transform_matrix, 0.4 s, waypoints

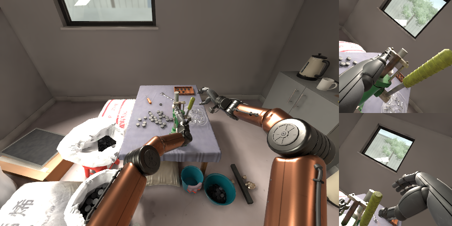R 733 -187 464, 55 53 -64, 72 9 69, 50, tips 12 8 105, 18 71 105, 3 71 105, -10 72 102. L 764 -132 344, 74 -67 2, -67 -74 6, 25, tips 46 -87 62, 22 -120 82, 5 -130 84, -14 -122 82. Camera 64 -2 881, 79 -2 -61, -2 -100 0
right matrix: -0.420 0.718 0.555 0.733 0.844 0.086 0.529 -0.187 0.332 0.691 -0.642 0.464; gripper: 0.050; thumb: 0.012 0.008 0.105; index: 0.018 0.071 0.105; middle: 0.003 0.071 0.105; ring: -0.010 0.072 0.102
left matrix: 0.026 -0.673 0.739 0.764 0.055 -0.737 -0.673 -0.132 0.998 0.059 0.018 0.344; gripper: 0.025; thumb: 0.046 -0.087 0.062; index: 0.022 -0.120 0.082; middle: 0.005 -0.130 0.084; ring: -0.014 -0.122 0.082

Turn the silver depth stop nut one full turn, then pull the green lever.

right matrix: -0.420 0.720 0.553 0.734 0.844 0.086 0.529 -0.188 0.333 0.689 -0.644 0.463; gripper: 0.051; ring: -0.010 0.071 0.102
left matrix: 0.023 -0.688 0.725 0.772 0.057 -0.724 -0.688 -0.134 0.998 0.058 0.023 0.344; index: 0.022 -0.120 0.081; middle: 0.003 -0.129 0.086; ring: -0.015 -0.123 0.081
